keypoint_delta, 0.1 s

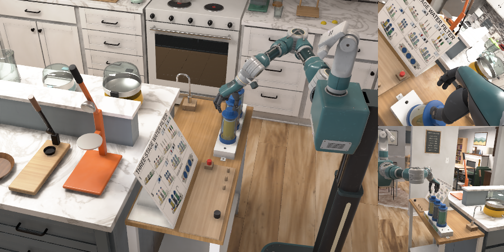R 187 1079 1562, 0 100 0, -99 0 -12, 48, tips 15 15 124, 24 78 126, 6 78 125, -10 40 66, -21 39 59. Base. Camera 2185, 1 60 80, 100 -2 0

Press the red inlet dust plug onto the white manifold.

R487508478497500523503500475t500500500i500500500m500501500r500500501l500500500 B500500500
